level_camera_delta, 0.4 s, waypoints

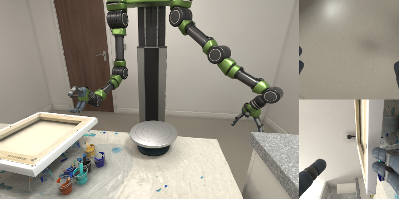R -376 263 702, -10 0 -99, 0 100 0, 66, tips 0 -42 145, 12 41 146, -12 41 146. L 548 464 782, -2 100 2, -64 -2 76, 126, tips 0 75 145, 12 -74 147, -12 -74 147. Camera 1182, 0 34 94, 100 1 0

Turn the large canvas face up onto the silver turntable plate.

R499542501500500500501t500500500i500500500m500500500 L500543501
